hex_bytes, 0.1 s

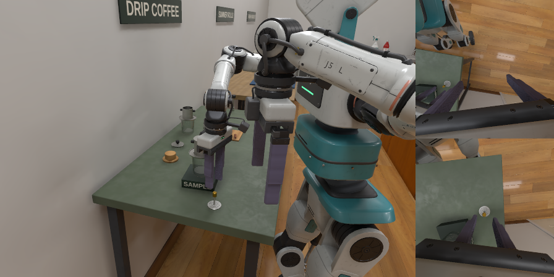R 28 466 753, 0 100 1, -53 1 -85, 46. L 116 286 478, 0 100 0, 1 0 -100, 128. Base. Camera 564, 1 40 92, 100 -2 0

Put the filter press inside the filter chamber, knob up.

801800815800800800A36800800800800800800000800800800
